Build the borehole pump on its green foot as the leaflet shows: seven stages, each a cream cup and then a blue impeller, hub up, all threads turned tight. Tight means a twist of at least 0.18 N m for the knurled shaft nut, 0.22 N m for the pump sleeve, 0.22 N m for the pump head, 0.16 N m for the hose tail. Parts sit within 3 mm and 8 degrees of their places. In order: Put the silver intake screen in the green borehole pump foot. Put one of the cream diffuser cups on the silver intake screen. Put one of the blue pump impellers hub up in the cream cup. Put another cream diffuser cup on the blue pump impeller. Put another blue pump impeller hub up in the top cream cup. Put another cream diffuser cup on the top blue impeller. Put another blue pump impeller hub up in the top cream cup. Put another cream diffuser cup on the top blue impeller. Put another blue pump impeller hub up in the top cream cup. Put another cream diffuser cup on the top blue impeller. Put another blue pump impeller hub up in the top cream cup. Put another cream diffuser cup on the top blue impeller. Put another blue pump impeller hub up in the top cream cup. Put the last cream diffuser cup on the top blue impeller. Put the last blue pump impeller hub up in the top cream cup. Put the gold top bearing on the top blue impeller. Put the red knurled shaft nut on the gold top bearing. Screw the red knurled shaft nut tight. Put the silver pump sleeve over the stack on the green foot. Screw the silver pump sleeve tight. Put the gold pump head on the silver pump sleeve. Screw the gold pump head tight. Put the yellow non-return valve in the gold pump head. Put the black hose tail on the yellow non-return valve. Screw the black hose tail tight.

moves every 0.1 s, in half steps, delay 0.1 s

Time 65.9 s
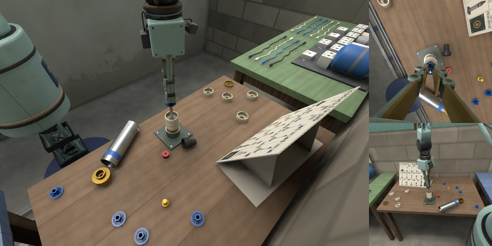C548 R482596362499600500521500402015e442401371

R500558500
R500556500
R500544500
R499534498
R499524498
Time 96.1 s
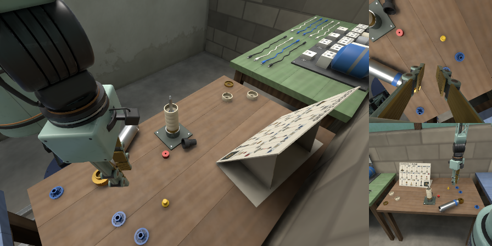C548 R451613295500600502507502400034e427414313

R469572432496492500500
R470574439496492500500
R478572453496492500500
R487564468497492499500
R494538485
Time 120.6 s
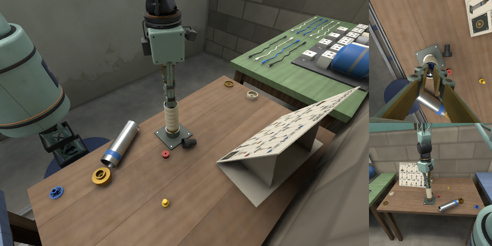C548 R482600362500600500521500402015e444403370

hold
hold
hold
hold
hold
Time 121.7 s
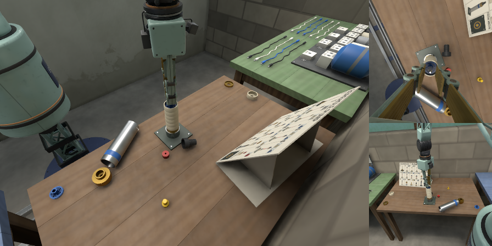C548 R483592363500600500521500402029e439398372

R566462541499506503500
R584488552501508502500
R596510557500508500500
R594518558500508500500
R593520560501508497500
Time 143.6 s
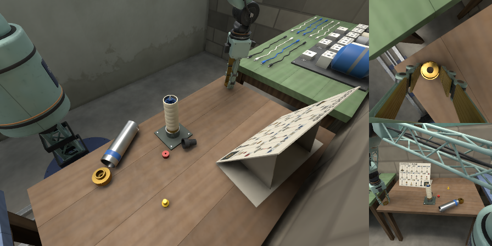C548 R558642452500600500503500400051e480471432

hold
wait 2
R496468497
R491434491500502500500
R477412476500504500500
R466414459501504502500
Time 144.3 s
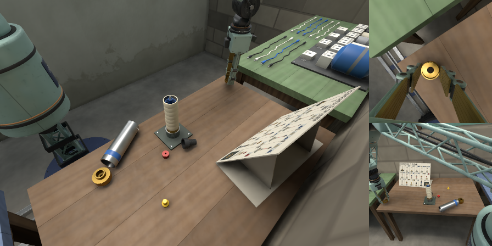C548 R556633450501600500502500400051e478465432

R456420446500504504500
R452422442498506505500
R448428440498506505500
R447430438498506505500
R446432436
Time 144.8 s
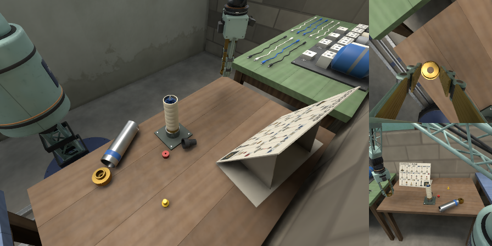C548 R544612435502600501497501400051e469439422

R445436434498504505500
R444440433498506505500
R443442431498506505500
R442444429498506505500
R439446428
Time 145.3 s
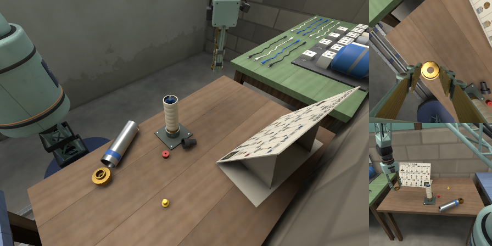C548 R529595417502600501492501400051e458418410

R439450428497504504500
R439454427497506504500
R436458426498506505500
R434462422498506505500
R436470421
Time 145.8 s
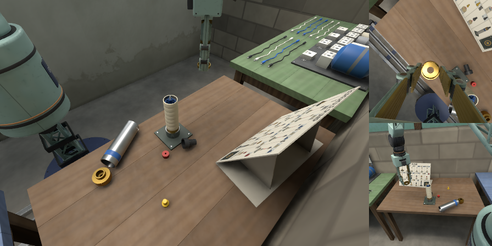C548 R511583397502600501487501401051e445402397

R435480420497504504500
R432492419497506504500
R432504419497506504500
R433520421497506504500
R437530423497506504500
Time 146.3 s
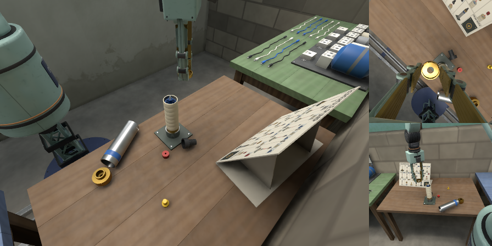C548 R493580376502600501482502402051e435393383

R445534434
R457534451497502504500
R475522472
R492508490497502502500
hold
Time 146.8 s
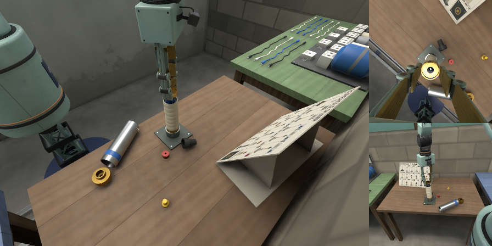C548 R482587362501600501479501402051e435395372

hold
R500514500
R500526500
R502528499
R499520498
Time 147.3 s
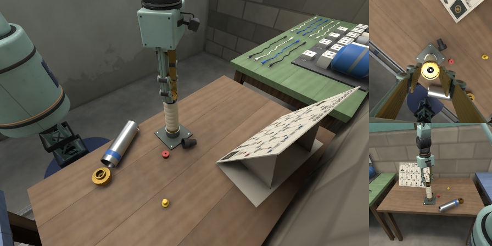C548 R482591363500600500479500402051e438397372

R500516500
R500514500
R498508501
hold
R500504500
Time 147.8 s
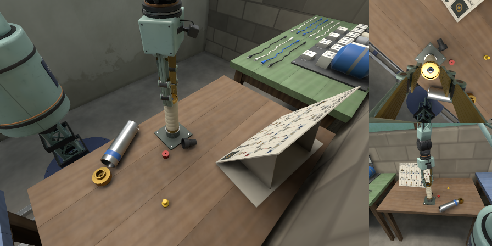C548 R482594362501600500479500402051e440399371

hold
R500504500500500500514
hold
hold
hold
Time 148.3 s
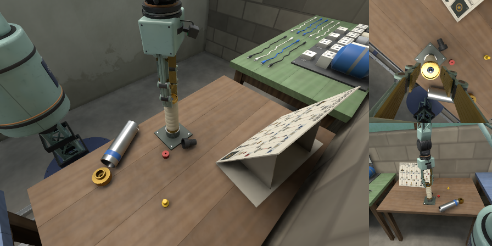C548 R482595362500600500479500402064e441400371

hold
hold
hold
R500468500
R499440494500498500480
R490436466501488502500
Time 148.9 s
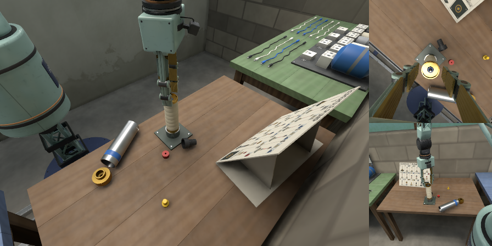C548 R482590362501600500479500402065e439398372

R486458434501476502500
R482490414501470502500
R475516411500470500500
R481550421498470501500
R487574439498468501500
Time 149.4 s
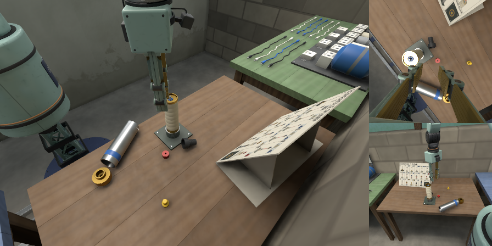C548 R477588341500600501506501400045e432395357

R492590461496468500500
R494598476496470500500
R497602490497470499500
R500602496497468499500
R499602498497468499500
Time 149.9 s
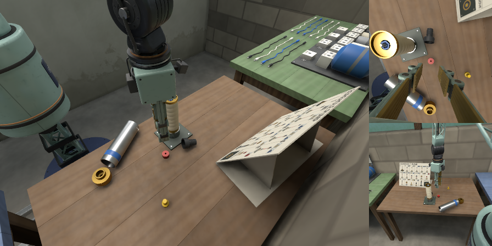C548 R476611335499600501532501405045e444411348

R498600501498470497500
R500588500498474497500
R500568500498480497500
R500538500499488498500
hold
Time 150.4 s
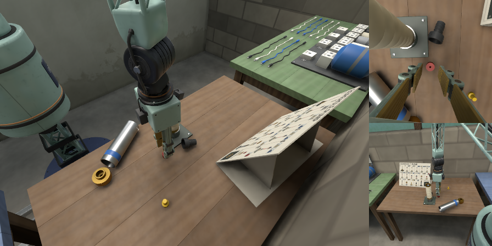C548 R476634335499600500554501416045e458433342

hold
hold
R501518502
R502534503
R502536503
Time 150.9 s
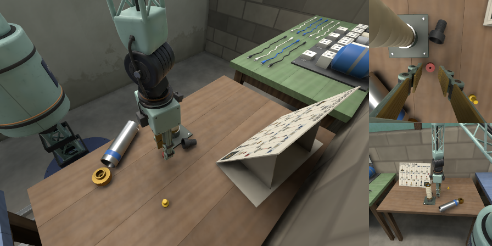C548 R476637335500600500555500416045e459434342

R499522503
R498510501
hold
hold
R500498500499500498472
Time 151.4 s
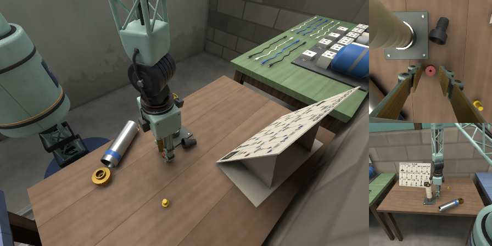C548 R476641336500600500554500416045e462440341

hold
R500500500
hold
hold
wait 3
R500468500
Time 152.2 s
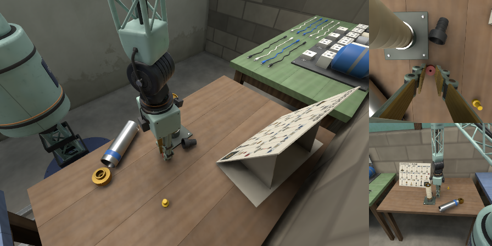C548 R476641336500600500554500416026e462439341

R500434500
R498408501
R501402502501498502500
R501398511502486503500
R505398518500472504500
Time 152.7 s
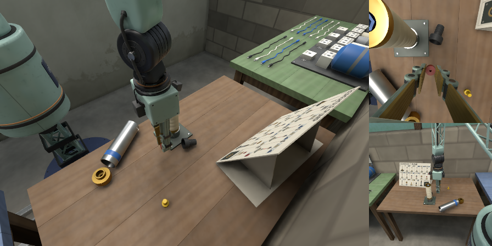C548 R476623336502600500555499416026e453423345

R509402529500464504500
R510404538501464502500
R509406545501464502500
R510410551501464502500
R514420563502464503500
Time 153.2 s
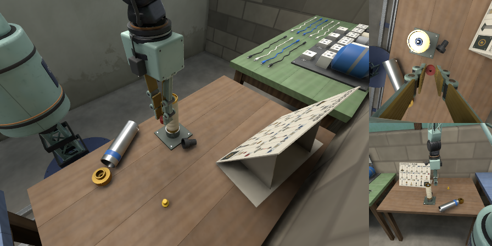C548 R478596344501600499578498437026e438401358

R517436571502464503500
R517476568501468502500
R515514556503474501500
R509522532504484500500
R504510511
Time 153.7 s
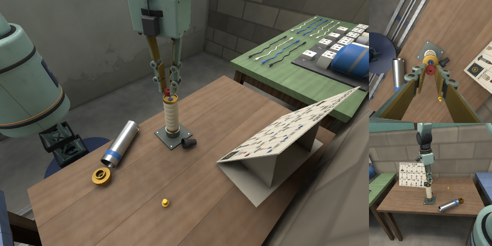C548 R482586362500600499594500465026e435394373

hold
hold
hold
hold
R500508500
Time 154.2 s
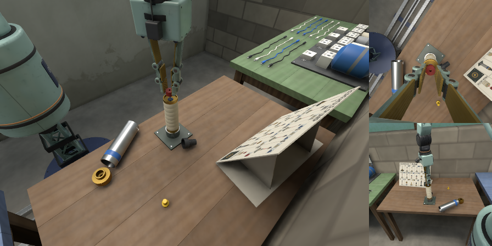C548 R482586362500600500594500465026e435394372

R498518501
R500522500
R500520500
R500510500
hold
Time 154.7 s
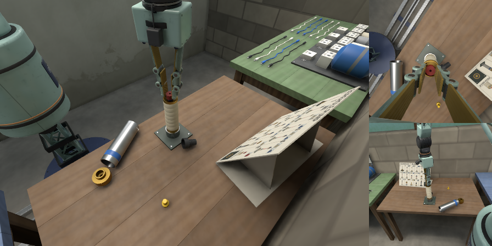C548 R482590362500600500594500465026e438397372

hold
R500502500500534500500
R500502500500570500500
R500504500500582500500
R500504500500582500500
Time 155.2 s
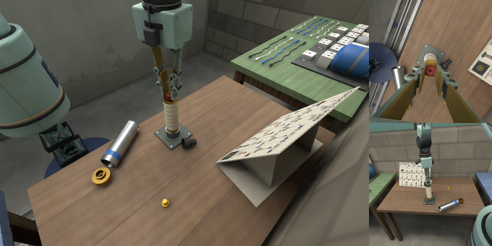C548 R482590362500600500582500443026e438397372

R500504500500582500500
R500502500500582500500
R500504500500582500500
R500504500500582500500
R500504500500582500500
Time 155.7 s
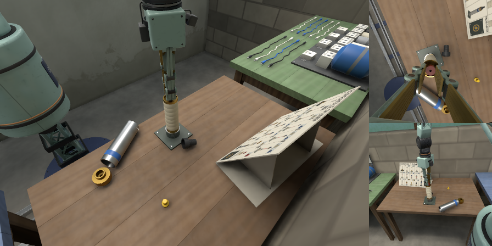C548 R482590362500600500518500402026e438397372

R500502500500582500500
R500502500500582500500
R500504500500582500500
R500504500500582500500
R500502500500582500500
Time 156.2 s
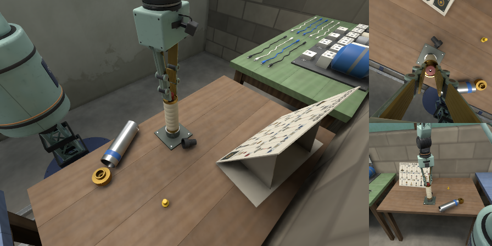C548 R482590362500600500437500422026e438397372

R500504500500582500500
R500504500500582500500
R500504500500580500500
R500502500500582500500
R500504500500582500500
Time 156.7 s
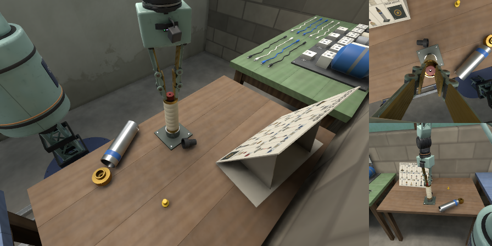C548 R482591362500600500402500481026e438397372

R500504500500580500500
R500502500502580499500
R500502500500582500500
R500504500500582500500
R500504500500582500500
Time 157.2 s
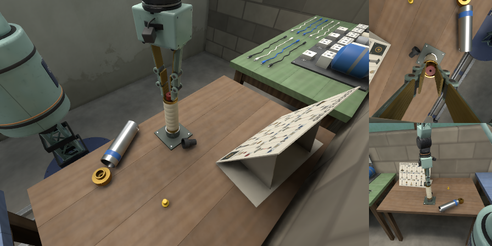C548 R482591362500600500422500562026e438397372

R500502500502580499500
R500502500500580500500
R500502500498580501500
R500504500500576500513
R500502500501546497500
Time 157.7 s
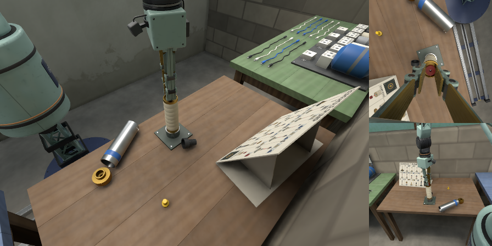C548 R482591362499600499480500598026e438397372

hold
R500502500500502500500
hold
hold
R500500500500464500500
